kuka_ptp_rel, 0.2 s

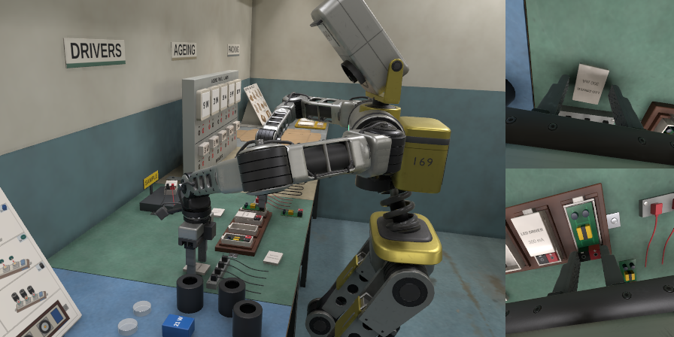R joints 90 36 -105 119 -98 77 83, 355 -106 61, 2 0 -100, 1 -100 0, 30. L joints 91 48 -113 96 88 -68 45, 454 246 19, 0 0 -100, -6 -100 0, 58. Torso joints 388. Base. Camera 148 1097 545, 19 -94 -29, -98 -21 4

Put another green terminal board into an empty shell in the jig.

R: PTP_REL {A1 -0.82, A2 -0.16, A3 -0.48, A4 -0.48, A5 -0.96, A6 -0.56, A7 -0.06}
R: GRIP(24.1)
L: PTP_REL {A1 -0.34, A2 -0.08, A3 -0.07, A4 -0.18, A5 -0.20, A6 0.30, A7 -0.01}
